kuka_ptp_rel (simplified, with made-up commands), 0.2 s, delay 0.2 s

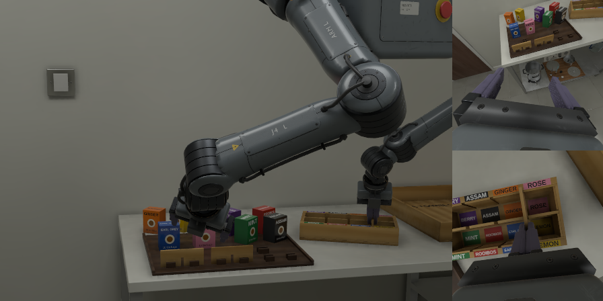R joints 10 51 -63 97 -10 -63 -61, 352 -340 67, 34 -31 -89, -68 -74 0, 5. L joints -54 -2 47 111 -66 8 155, 146 357 199, 74 -37 -56, -59 -75 -30, 94. Torso joints 656. Base. Camera -947 981 568, 84 -52 -17, -53 -85 1

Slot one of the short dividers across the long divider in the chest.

R: PTP_REL {A1 0.24, A2 -0.37, A3 -0.64, A4 -0.90, A5 0.74, A6 0.48, A7 -0.33}
R: GRIP(0.1)
